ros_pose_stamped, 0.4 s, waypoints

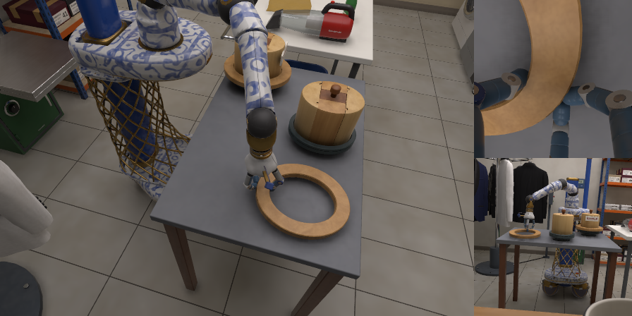R 529 -384 793, 8 0 -100, -100 6 -8, 29, tips 0 -34 147, 8 15 140, -7 15 140. Base. Camera 579 -902 1540, -15 62 -77, 96 27 3
pose: {position: {x: 0.5290, y: -0.3840, z: 0.7930}, orientation: {x: -0.685, y: 0.727, z: -0.028, w: 0.027}}
gripper: {position: 0.0288}
thumb: {thumb_x: 0.0000, thumb_y: -0.0343, thumb_z: 0.1468}
index: {index_x: 0.0078, index_y: 0.0146, index_z: 0.1402}
middle: {middle_x: -0.0070, middle_y: 0.0146, middle_z: 0.1403}
base: {forward: 0.0000, left: 0.0000, turn_left: 0.000}

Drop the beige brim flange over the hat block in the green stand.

pose: {position: {x: 0.5304, y: -0.3846, z: 0.8827}, orientation: {x: -0.686, y: 0.727, z: -0.031, w: 0.030}}
gripper: {position: 0.0133}
thumb: {thumb_x: 0.0000, thumb_y: 0.0052, thumb_z: 0.1257}
index: {index_x: 0.0044, index_y: -0.0138, index_z: 0.1297}
middle: {middle_x: -0.0041, middle_y: -0.0148, middle_z: 0.1296}
base: {forward: -0.0001, left: 0.0000, turn_left: 0.000}
